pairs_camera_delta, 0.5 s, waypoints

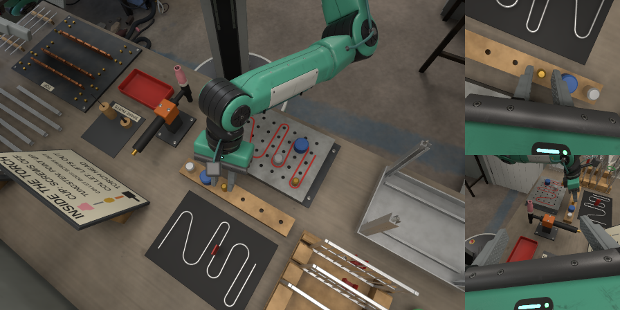R -358 -262 499, 90 35 27, -14 81 -57, 110. L -22 62 596, -5 70 71, -94 -28 21, 28. Camera 1454, -9 -39 -92

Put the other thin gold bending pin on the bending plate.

R: position x=+0 y=+0 z=+0 | L: position x=+3 y=+13 z=+30
